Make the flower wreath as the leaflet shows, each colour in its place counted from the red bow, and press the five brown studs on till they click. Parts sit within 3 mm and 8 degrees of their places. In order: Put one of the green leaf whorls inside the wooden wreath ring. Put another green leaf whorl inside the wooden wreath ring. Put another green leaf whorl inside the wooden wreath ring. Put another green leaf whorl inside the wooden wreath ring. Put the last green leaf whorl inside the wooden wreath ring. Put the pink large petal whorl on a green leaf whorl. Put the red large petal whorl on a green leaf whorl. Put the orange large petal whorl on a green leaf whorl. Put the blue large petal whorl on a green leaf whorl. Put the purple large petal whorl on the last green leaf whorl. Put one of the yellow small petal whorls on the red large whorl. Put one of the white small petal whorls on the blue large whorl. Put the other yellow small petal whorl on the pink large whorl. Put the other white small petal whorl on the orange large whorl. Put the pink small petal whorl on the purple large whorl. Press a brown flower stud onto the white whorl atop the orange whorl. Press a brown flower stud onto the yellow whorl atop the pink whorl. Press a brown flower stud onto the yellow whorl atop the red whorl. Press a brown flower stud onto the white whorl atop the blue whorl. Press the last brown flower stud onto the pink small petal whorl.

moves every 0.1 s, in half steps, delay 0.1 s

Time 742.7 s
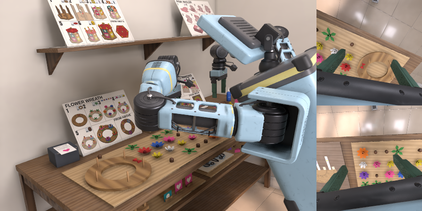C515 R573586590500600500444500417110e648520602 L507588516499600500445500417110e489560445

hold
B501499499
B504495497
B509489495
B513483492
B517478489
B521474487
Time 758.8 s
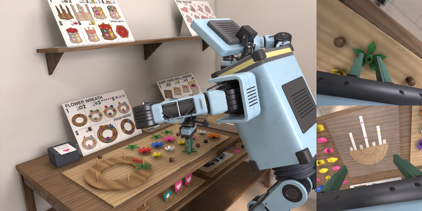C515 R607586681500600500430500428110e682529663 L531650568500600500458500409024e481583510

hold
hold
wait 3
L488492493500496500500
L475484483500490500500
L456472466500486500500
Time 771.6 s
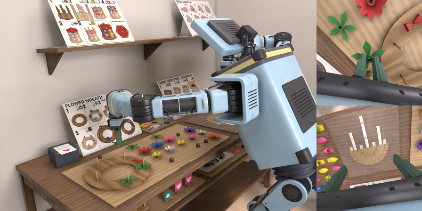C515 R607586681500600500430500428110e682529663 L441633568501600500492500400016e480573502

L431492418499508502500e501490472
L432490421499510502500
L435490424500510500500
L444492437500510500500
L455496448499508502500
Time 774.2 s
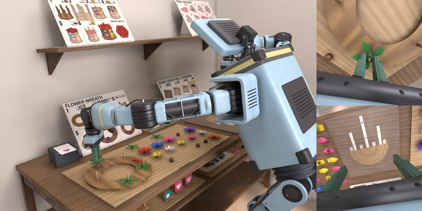C515 R607586681500600500430500428110e682529663 L421642536501600500478500402016e482576490

L500530500
L500516500
L498506499
hold
hold
L500502500500512500500
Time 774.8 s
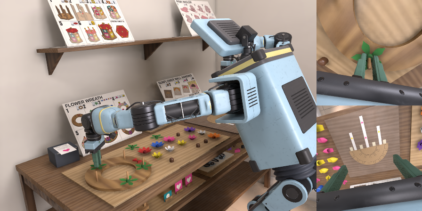C515 R607586681500600500430500428110e682529663 L421646536500600500478500402016e482578491

L500500500500522500500
L500500500500518500500
hold
hold
L500500500500500500515
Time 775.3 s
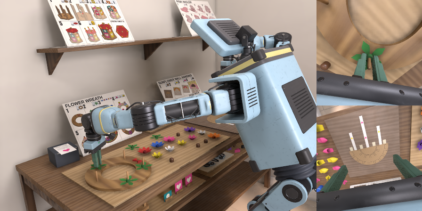C515 R607586681500600500430500428110e682529663 L421646536500600500467500406016e482578490

L500500500500500500512
hold
hold
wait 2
L500486500
L500468500
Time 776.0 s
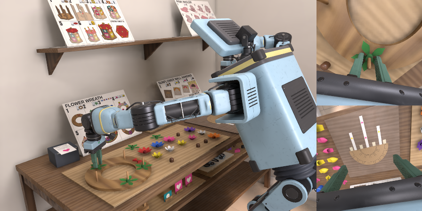C515 R607586681500600500430500428110e682529663 L421646536500600500467500406028e482578490

L500438500
L506420507500500500504e499464493
L524432536
L541464568498500499497
L551498585498500499500
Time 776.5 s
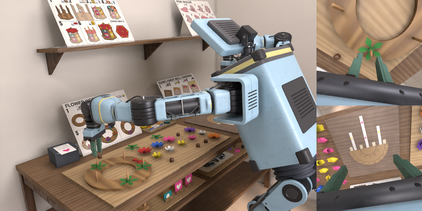C515 R607586681500600500430500428110e682529663 L423631539500600501467500406032e482572489

L555516591
L556526592
L555528589
L555530589
L555530591e498508556
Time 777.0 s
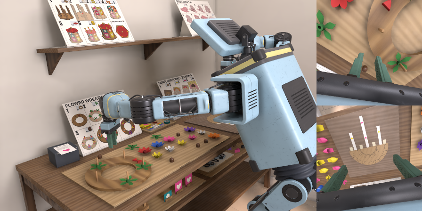C515 R607586681500600500430500428110e682529663 L439635565500600499467499406029e480574501

L555528589
L551526583
L545524572
L536520557
L525512539
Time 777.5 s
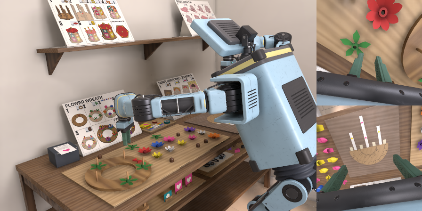C515 R607586681500600500430500428110e682529663 L453643587500600499467499406029e481577516

L514506523
L506502511
L501502503
hold
hold
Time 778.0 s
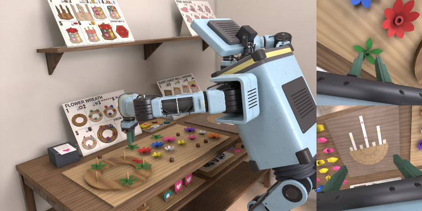C515 R607586681500600500430500428110e682529663 L456644591500600500467500406029e481578519

L501504503
L504512506
L504522506
L503526503
L501520503
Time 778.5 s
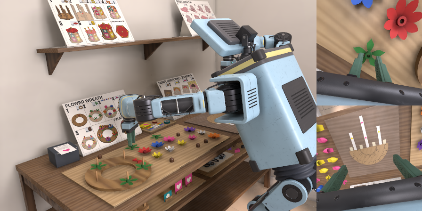C515 R607586681500600500430500428110e682529663 L456647592500600500467500406029e482580520

L500514500
hold
hold
hold
L500500500500500500479
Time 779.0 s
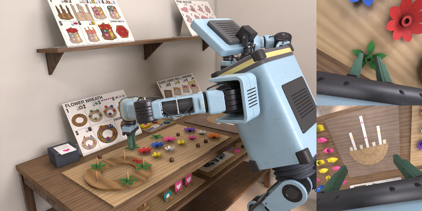C515 R607586681500600500430500428110e682529663 L456650592500600500467500406029e482581520

hold
hold
hold
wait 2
L498494490500494500500
L492484477500488500500
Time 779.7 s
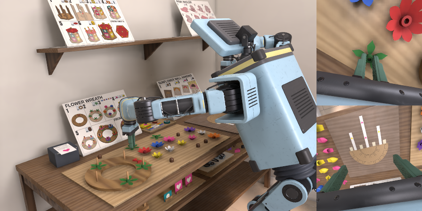C515 R607586681500600500430500428110e682529663 L456650592500600500468500405016e482580520

L485470454500482500500
L480458435500478500500
L477450423500476500500
L476448420500476500500
L476452418500474500500
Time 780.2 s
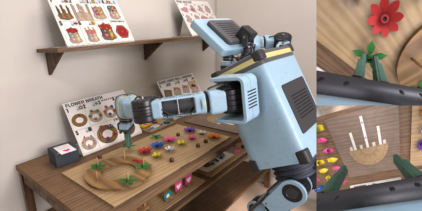C515 R607586681500600500430500428110e682529663 L452641579500600500484500401016e480576507

L477458421501474498500e505476433
L480468430499476497500
L482476445498478499500
L488488462500482500500
L492492477500488500500
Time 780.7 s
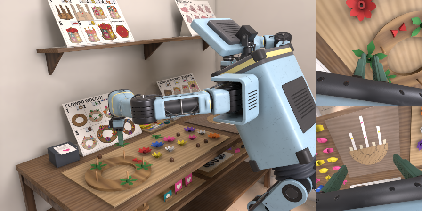C515 R607586681500600500430500428110e682529663 L446631560500600500507500400016e482571491

hold
hold
hold
L507502494
L513504486
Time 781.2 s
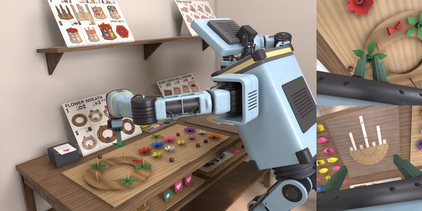C515 R607586681500600500430500428110e682529663 L445630557500600500512500401016e482571488

L518508479
L519510480
L517512486
L510514491
L505512493
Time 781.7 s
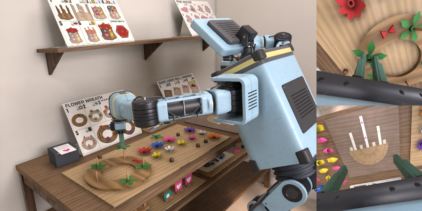C515 R607586681500600500430500428110e682529663 L449632552500600500512500401016e483572483

L503510497
L502512501
L500518500
L500528500
L500538500
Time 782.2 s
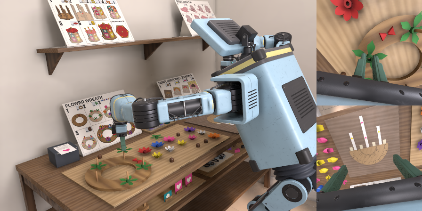C515 R607586681500600500430500428110e682529663 L450636552500600500512500401016e484573482

L500542500
L498542499
L498530499
L500516500
L500506500
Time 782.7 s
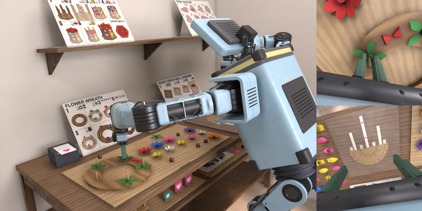C515 R607586681500600500430500428110e682529663 L450646552501600500512500401016e484576483

hold
hold
L500500500499500502515
L500500500499500502512
hold
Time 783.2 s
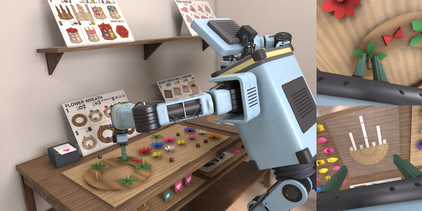C515 R607586681500600500430500428110e682529663 L450647552500600500512500401024e484577483

hold
hold
hold
L500488500
L500470500
L500444500
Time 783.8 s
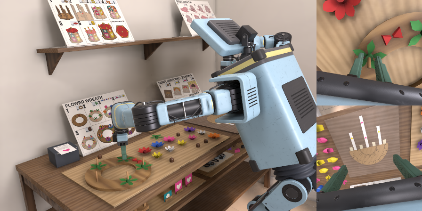C515 R607586681500600500430500428110e682529663 L450643552499600500512500401028e484576483

L504426506501500498504e499472497
L519432532
L532454562
L541484581500500500497
L545506589
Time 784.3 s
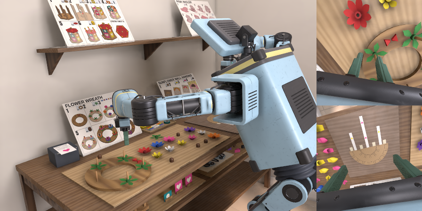C515 R607586681500600500430500428110e682529663 L456630563500600500512500401029e482571489

L546520590
L548522590e492504579
L548522590
L546520590
L546522590
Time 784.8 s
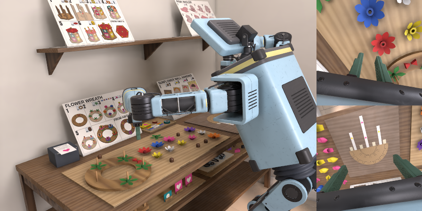C515 R607586681500600500430500428110e682529663 L469635587500600500512500401029e480574510

L546520590
L546520590
L546520590500500500500
L545520587
L543520582
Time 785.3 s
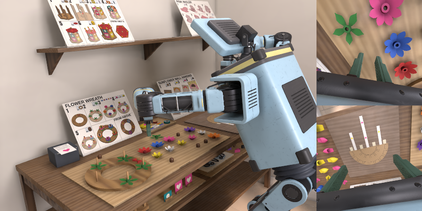C515 R607586681500600500430500428110e682529663 L481641611500600500512500401029e485577534

L536516568
L527512553
L517508536
L512506523
hold
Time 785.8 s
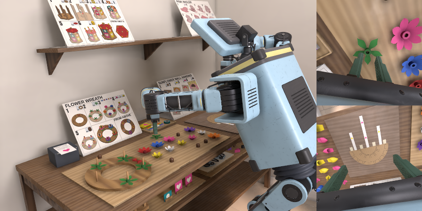C515 R607586681500600500430500428110e682529663 L488644624500600500512500401029e491580547

hold
hold
hold
L502506501
L503512503
L504522502
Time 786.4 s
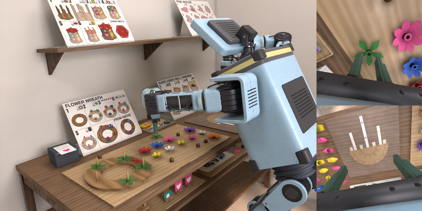C515 R607586681500600500430500428110e682529663 L489645624500600500512500401029e491580547

L502526501
L500522500
L500514500
hold
hold
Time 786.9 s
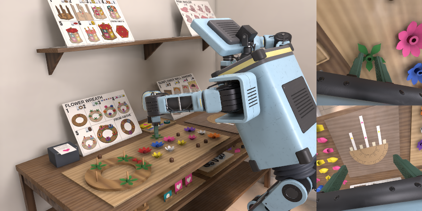C515 R607586681500600500430500428110e682529663 L489650624500600500512500401029e492583548

L500500500500500500479
hold
hold
hold
hold
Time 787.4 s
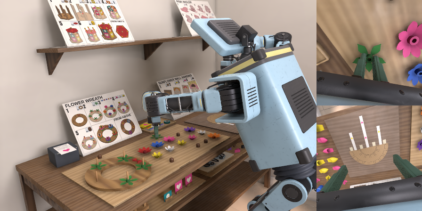C515 R607586681500600500430500428110e682529663 L489650624500600500512500401016e492583548

hold
L492494488500498500500
L484486471500494500500
L472476449500492500500
L464470428500492500500e464474428
L456468414500490500500
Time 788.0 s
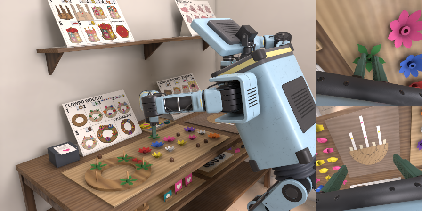C515 R607586681500600500430500428110e682529663 L485646616500600500516500401016e489581541

L453468408498490499500
L451472405498490499500
L450476404500490500500
L450478404500490500500
L451478405498492499500
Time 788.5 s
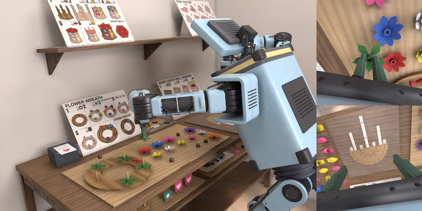C515 R607586681500600500430500428110e682529663 L470638589499600500526501403016e480575512

L451478405498492499500
L450480403500490500500
L450482403500490500500
L450484404500490500500
L450488404498490499500e515488430
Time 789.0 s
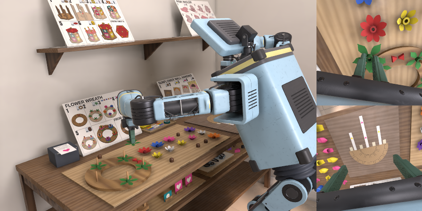C515 R607586681500600500430500428110e682529663 L458633566500600500533500406016e481573493

L449492402498490499500e518488434
L449494402500490500500
L450496403500490500500
L450498403500492500500
L450496403500492500500
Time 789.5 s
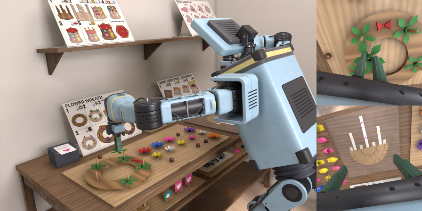C515 R607586681500600500430500428110e682529663 L444631539500600500542500409016e486571475

L449496402498490499500
L450496403497490501500
L451496405499490502500
L453496408500490500500
L460498420500490500500
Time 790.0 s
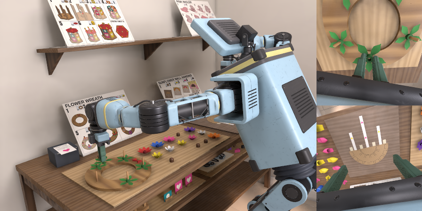C515 R607586681500600500430500428110e682529663 L430630511500600500551500414016e492571464

L468498438499492502500
L477498457499494502500
L487498475500494500500
L494500489
hold
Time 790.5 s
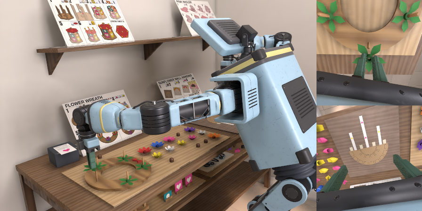C515 R607586681500600500430500428110e682529663 L424630500500600500556500417016e492571463

hold
hold
L504502506
L509504510
L510508513
L510512513
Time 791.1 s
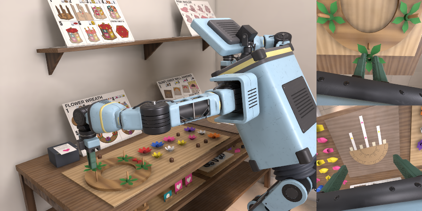C515 R607586681500600500430500428110e682529663 L425630502500600500556500417016e492571463

L508514512
L505512509
L502510505
L502510501
L502514501
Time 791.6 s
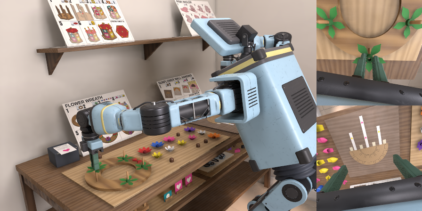C515 R607586681500600500430500428110e682529663 L427634504500600500556500417016e492572463

L500518500
L500526500
L500536500
L500542500
L498542499499500502500
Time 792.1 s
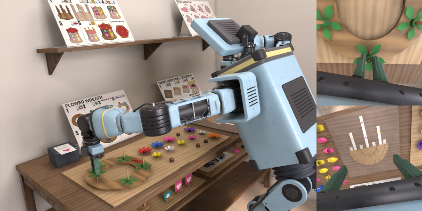C515 R607586681500600500430500428110e682529663 L427641504500600500556500417016e492574464

L499530497
L500516500
L500506500
hold
hold
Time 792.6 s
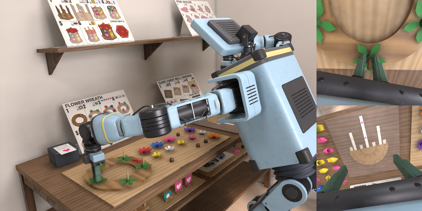C515 R607586681500600500430500428110e682529663 L427647504500600500556500417016e492575464

L500500500
L500500500500500500514
L500500500500500500512
hold
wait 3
L500484500
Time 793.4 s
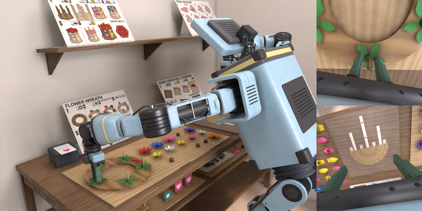C515 R607586681500600500430500428110e682529663 L427647504500600500556500417028e492575464

L502464501
L503436503500502500500
L509418510501504498540
L529428539501504498540e501480494
L551456568500504500540e502486496
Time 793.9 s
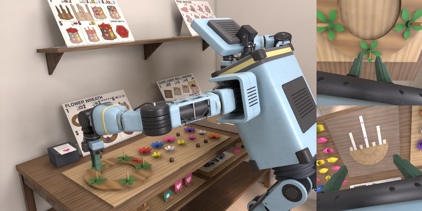C515 R607586681500600500430500428110e682529663 L428632506500600500554500416037e493572463

L564482584500504500537e496494505
L567500588500504500500
L568508590501506498500
L568510590501506498500
L568510590500504500500
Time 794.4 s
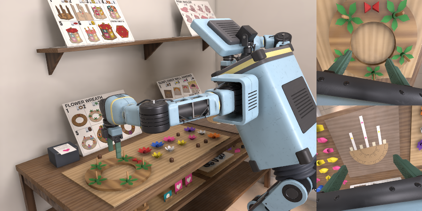C515 R607586681500600500430500428110e682529663 L448629531500600500550500413081e491571466

L570510591500504500500
L570510591501506498500e477500549
L568510590501506498500e476498555
L568512590
L569514588500504500500
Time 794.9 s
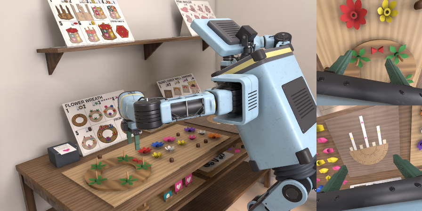C515 R607586681500600500430500428110e682529663 L464632552500600500547500411081e486571476

L569516588500506500500
L569518588501506498500
L569518588501506498500e486506583
L567518588
L567518588500504500500
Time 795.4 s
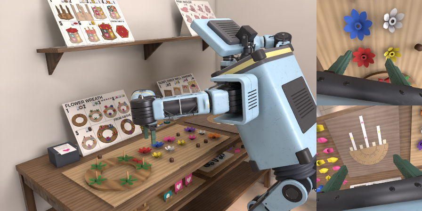C515 R607586681500600500430500428110e682529663 L485637578500600500542500409081e480574501

L567518588500506500500
L567518588502506501500
L564518584502504501500
L556518572500504500500e516510579
L545516558500506500500e516504564
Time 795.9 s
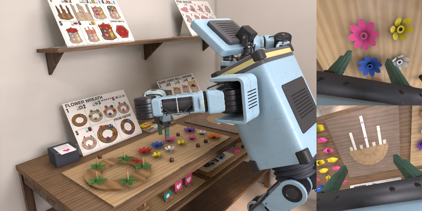C515 R607586681500600500430500428110e682529663 L502642601500600499538499408081e483578526

L529512539
L517510522
L509506510
hold
hold
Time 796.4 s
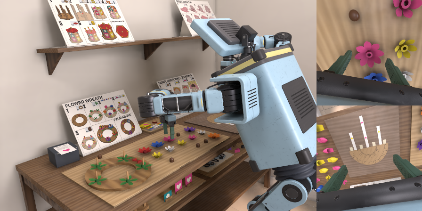C515 R607586681500600500430500428110e682529663 L507644607500600500537500407081e485579533

hold
L498504499
L500510500500502500500
L500518500
L500522500
L498520499
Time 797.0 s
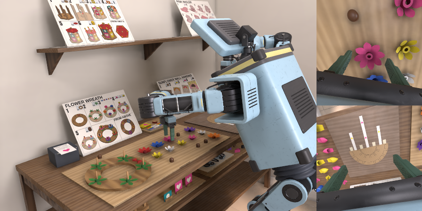C515 R607586681500600500430500428110e682529663 L507647607500600500536500407081e485580533

L500514500
hold
hold
L500500500500500500475
hold
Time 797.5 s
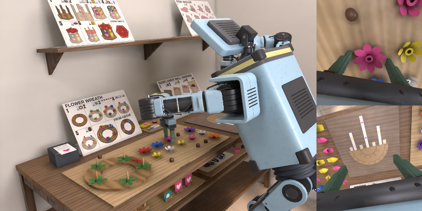C515 R607586681500600500430500428110e682529663 L507649607500600500536500407075e485582533

hold
hold
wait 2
L500484500
L497466497
L488444486501498498500
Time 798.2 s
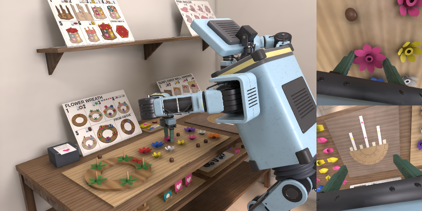C515 R607586681500600500430500428110e682529663 L507647607500600500536500407068e485580533

L475432472501496498500
L454444450500494500500
L439466430500492500500
L429482417500492500500
L427486416500492500500e490486407
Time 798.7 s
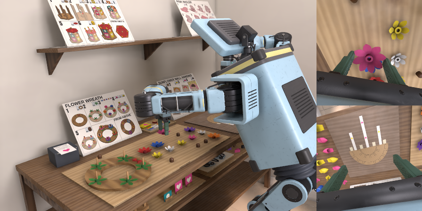C515 R607586681500600500430500428110e682529663 L498634596500600500540500408068e481575520

L429490417498492499500e496486413
L428490419498492499500e501490416
L427492416499492502500e506494420
L427490416499492502500e510494421
L429492417500492500500e512494431
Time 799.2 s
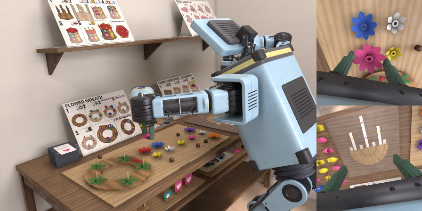C515 R607586681500600500430500428110e682529663 L476631572500600500547500412068e481572492

L428492419500490500500
L428492419500490500500
L433496423498492499500
L441496434499492502500
L453498447499492502500
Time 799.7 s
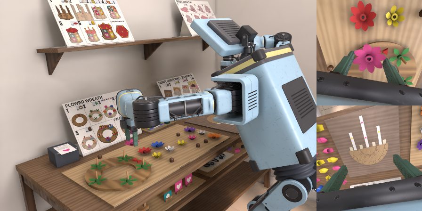C515 R607586681500600500430500428110e682529663 L457629551501600500554500416068e485571477

L468498462500494500500
L481500479500496500500
L491500490
hold
hold
